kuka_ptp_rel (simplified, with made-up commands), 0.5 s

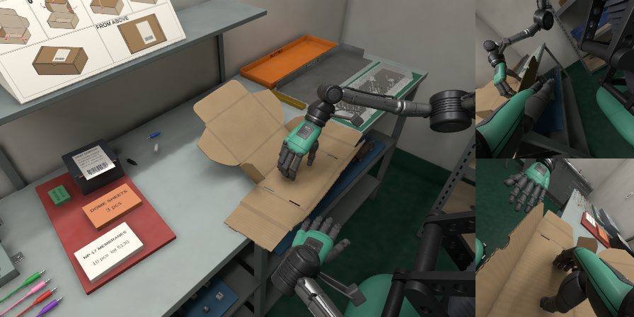R joints 34 22 -34 92 58 -76 -44, 482 -44 817, 1 0 -100, 23 97 1, 66, tips 15 6 125, 21 88 125, 4 87 125, -12 89 121, -28 90 109. L joints -4 59 -16 114 96 -60 -73, 326 190 789, 2 -18 -98, -5 98 -18, 30, tips 55 -104 74, 26 -143 96, 4 -154 102, -18 -145 97, -40 -122 86. Torso joints 270. Base. Camera 242 603 1470, 43 -61 -67, -83 -55 -3

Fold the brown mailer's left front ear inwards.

R: PTP_REL {A1 -0.24, A2 -0.08, A3 -0.28, A4 -0.77, A5 -0.23, A6 0.10, A7 0.16}
R: GRIP(69.2)
R: SET_thumb({thumb_x 0.5, thumb_y -0.8, thumb_z -1.1})
L: PTP_REL {A1 2.18, A2 0.27, A3 -0.12, A4 -3.12, A5 1.31, A6 -3.42, A7 -2.50}
L: SET_little({little_x 0.2, little_y 1.4, little_z 0.7})
